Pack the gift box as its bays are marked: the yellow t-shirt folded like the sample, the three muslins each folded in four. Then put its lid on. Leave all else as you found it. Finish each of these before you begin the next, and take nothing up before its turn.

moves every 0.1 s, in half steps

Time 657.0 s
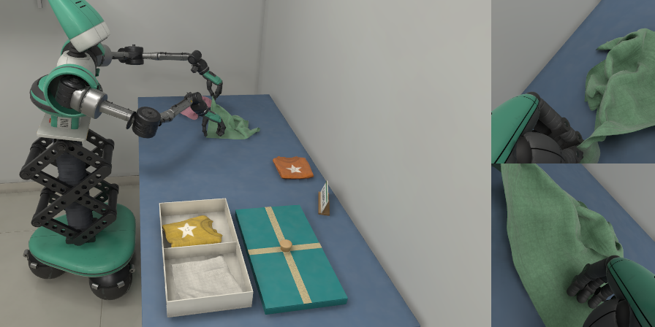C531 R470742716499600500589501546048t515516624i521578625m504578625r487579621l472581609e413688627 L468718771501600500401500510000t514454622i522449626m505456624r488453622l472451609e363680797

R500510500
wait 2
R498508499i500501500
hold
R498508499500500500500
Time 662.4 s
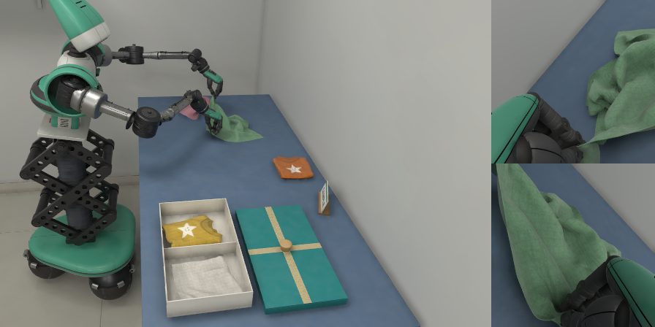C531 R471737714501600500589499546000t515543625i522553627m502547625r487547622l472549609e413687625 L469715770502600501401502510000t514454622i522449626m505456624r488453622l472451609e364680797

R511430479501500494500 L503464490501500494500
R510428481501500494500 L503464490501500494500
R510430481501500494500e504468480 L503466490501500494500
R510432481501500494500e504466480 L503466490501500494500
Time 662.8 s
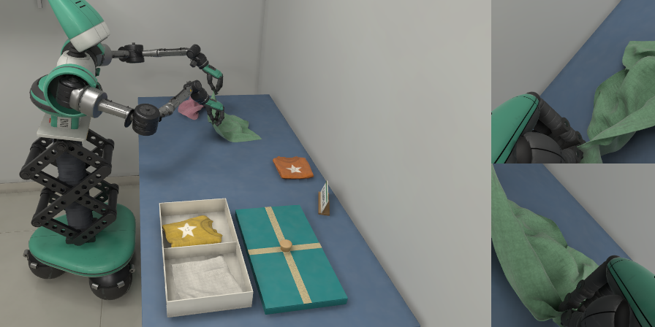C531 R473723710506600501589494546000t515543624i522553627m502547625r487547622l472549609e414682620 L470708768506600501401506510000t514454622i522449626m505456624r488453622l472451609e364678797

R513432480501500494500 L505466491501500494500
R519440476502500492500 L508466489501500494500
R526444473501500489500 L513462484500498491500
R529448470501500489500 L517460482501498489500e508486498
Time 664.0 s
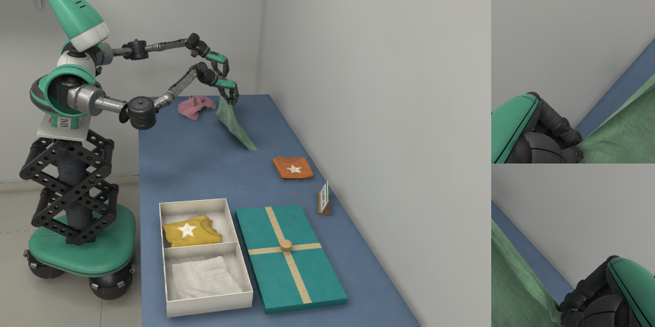C531 R491690694528596506585472545000t515543625i522553626m502547625r487547622l472549609e413670609 L480685759528596506404528507000t514454622i522449626m505456624r488453622l472451609e369672794

R528448472502500488500 L516462483502498488500
R531448471502500488500 L516460483502498488500
R532448469502502488500 L517460484502498488500
R535446473503500486500 L525454484504498484500
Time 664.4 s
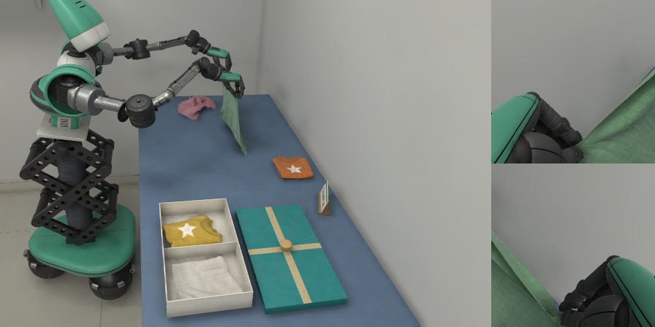C531 R498679688537593507582464544000t515543625i522553626m502547625r487547622l472549609e413668607 L484677755537593507407536506000t514454622i522449626m505456624r488453622l472451609e372670791

R537444477505500482500 L534446484505500482500
R539442478504500480500e498482495 L539442482504500480500e523478478
R540442476504500480500 L539442482504500480500
R538442475504500480500 L538442484504500480500
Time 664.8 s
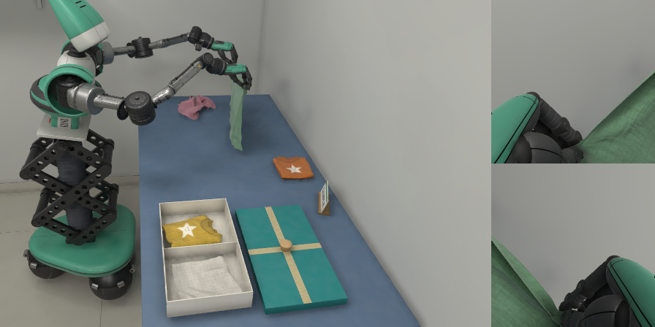C531 R506667684548587510577452543000t515543625i522553626m502547625r487547622l472549609e413664607 L492665752549587510413548508000t515454622i522449626m505456624r488453622l472451609e376667787

R538442475504502480500 L538442484503500481500
R540444476504502480500 L540442485504500480500
R538448479503500481500 L537446486504500480500
R526464485502500488500 L523464492
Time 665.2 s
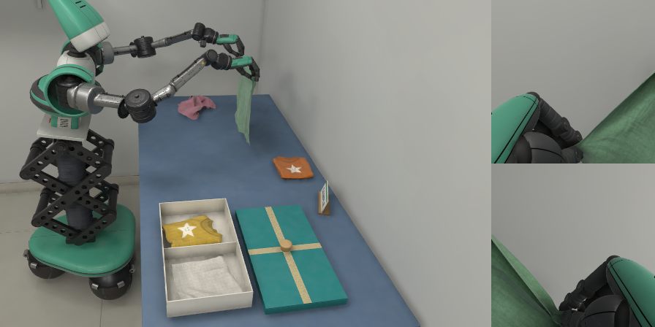C531 R514656680559580513570442542000t515543625i522553626m502547625r487547622l472549609e413662607 L500654748559580512420559509000t515453622i522449626m505455624r488453622l472451609e381664781

hold
L500498504
hold
hold
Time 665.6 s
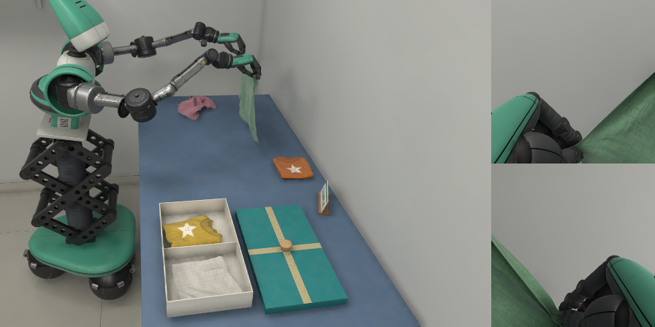C531 R515655680560579513569441541000t515543625i522553626m502547625r487547622l472549609e413662608 L500653748560579512420559509000t515453622i522449626m505455624r488453622l472451609e382663780

hold
hold
hold
hold
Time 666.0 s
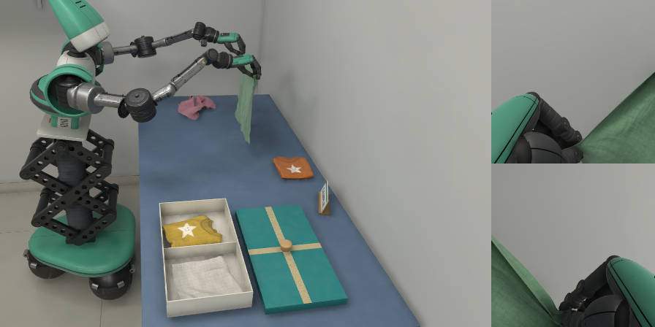C531 R515655680560579513569441541000t515543625i522553626m502547625r487547622l472549609e413662608 L500653748560579512420559509000t515453622i522449626m505455624r488453622l472451609e382663780

hold
hold
hold
hold
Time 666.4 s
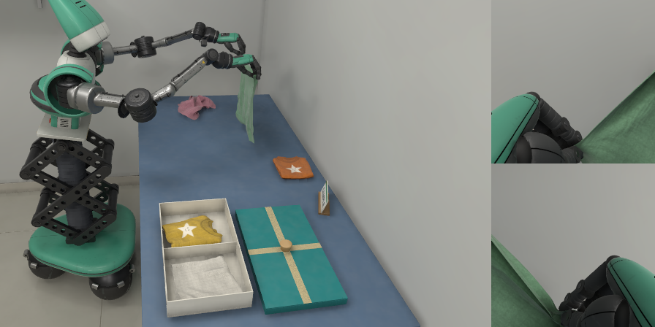C531 R515655680560579513569441541000t515543625i522553626m502547625r487547622l472549609e413662608 L500653748560579512420559509000t515453622i522449626m505455624r488453622l472451609e382663780

hold
hold
hold
hold
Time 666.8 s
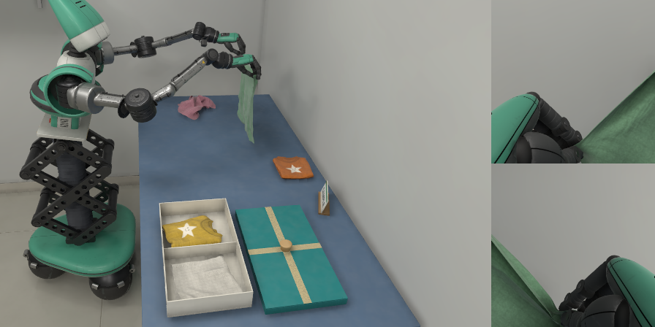C531 R515655680560579513569441541000t515543625i522553626m502547625r487547622l472549609e413662608 L500653748560579512420559509000t515453622i522449626m505455624r488453622l472451609e382663780

hold
hold
hold
hold
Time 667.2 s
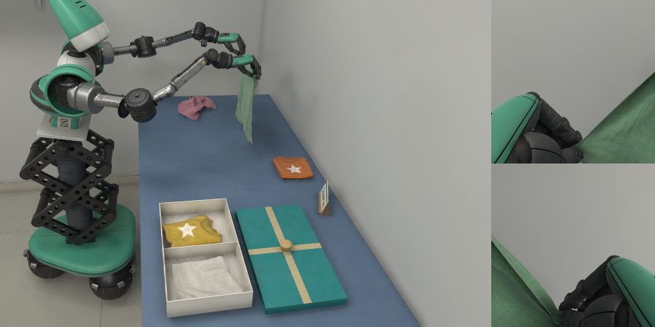C531 R515655680560579513569441541000t515543625i522553626m502547625r487547622l472549609e413662608 L500653748560579512420559509000t515453622i522449626m505455624r488453622l472451609e382663780

hold
hold
hold
hold
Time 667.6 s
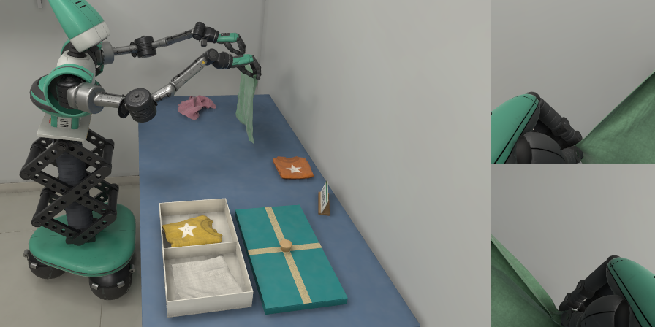C531 R515655680560579513569441541000t515543625i522553626m502547625r487547622l472549609e413662608 L500653748560579512420559509000t515453622i522449626m505455624r488453622l472451609e382663780

hold
hold
hold
hold
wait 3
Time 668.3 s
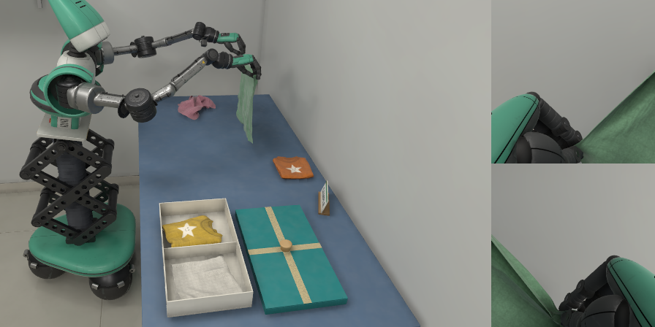C531 R515655680560579513569441541000t515543625i522553626m502547625r487547622l472549609e413662608 L500653748560579512420559509000t515453622i522449626m505455624r488453622l472451609e382663780

R528532503500500491500 L527518505504498493500
R548560507501500485500 L547536505506498485500
R536576505502500488500 L535554503
R506564501 L502554501
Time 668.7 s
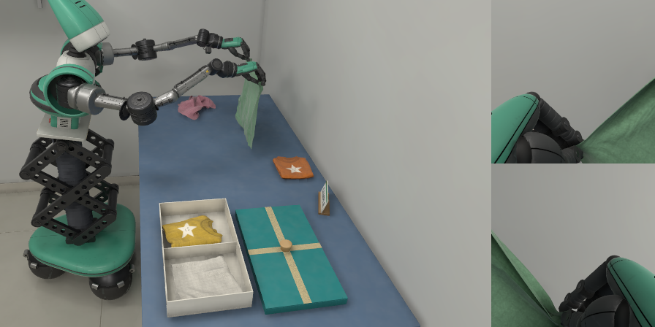C531 R521663681565575514565436541000t515543625i522553626m502547625r487547622l472549609e414667610 L507659748565575515424564510000t515453622i522449626m505456624r488453622l472451609e384667777

R482554495e491526475 L478550499e481528526
R472550494 L468550497
R458556489499500502500 L453556495499500502500
R444566486499500506500 L438566489500500504500
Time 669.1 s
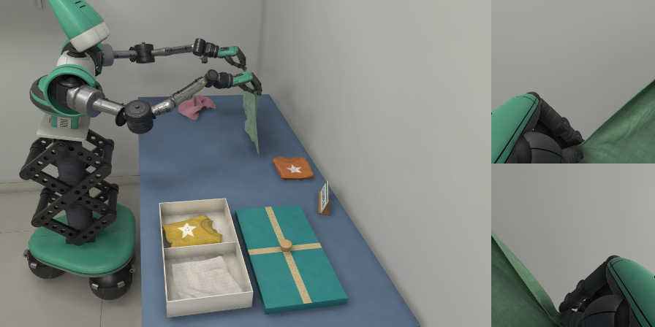C531 R516674680566574514564435541000t515543625i522553626m502547625r487547622l472549609e411673604 L501669747565574514424564510000t515453622i522449626m505456624r488453622l472451609e380673782

R433568485498500508500 L425566487499500506500
R430566483498502508500 L422566486498500508500
R430564483498500508500 L421564487498500508500e455526537
R430566483498500508500 L423566486498500508500
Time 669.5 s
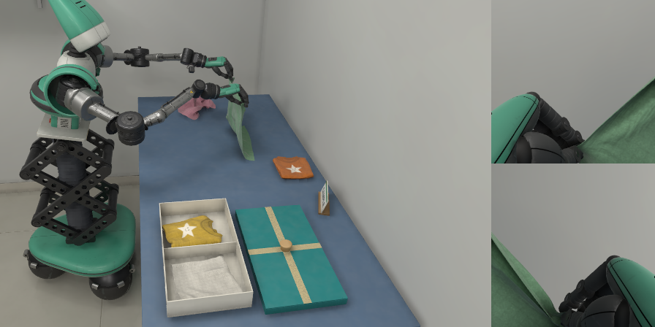C531 R503687677562577513567439541000t515543625i522553626m502547625r487547622l472549609e405680594 L486682744562577514422562510000t515453622i522449626m505456624r488453622l472451609e371680790

R430564483 L425564487498500508500
R429562485497500505500 L426562486498500508500
R430556483497500505500e465508459 L425558487499500506500
R430556483498500508500 L425558487499500506500
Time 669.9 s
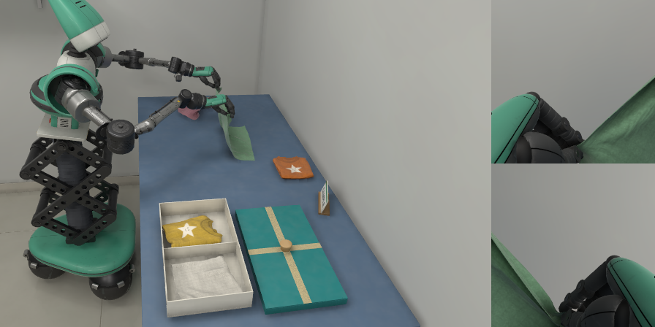C531 R489699674560579513569441542000t515543625i522553626m502547625r487547622l472549609e398683585 L472694741559579513420559509000t515453622i522449626m505456624r488453622l472451609e362686796

R430556483 L425560487499500506500
R429560485499500506500 L425558487499498506500e460512520
R429558485497500505500 L426558486499500506500
R430558483498500508500 L426558486500500509500
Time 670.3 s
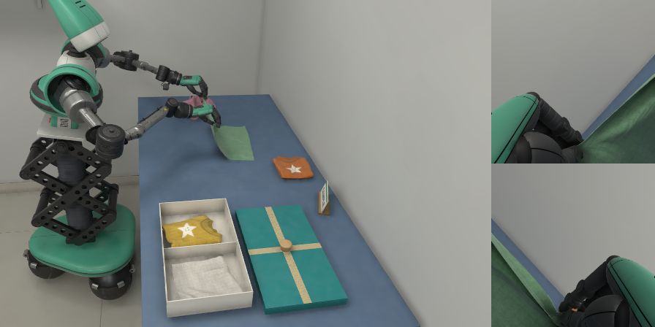C531 R475710671557581512571444542000t515543625i522553626m502547625r487547622l472549609e391685578 L457706738557581512418556508000t515453622i522449626m505455624r488453622l472451609e354689799

R433554485496500512500 L428558487498500512500
R436552484497500514500 L431556488497500514500
R438550485496502516500 L434554488498500517500
R438552485495500518500 L434554488497500519500
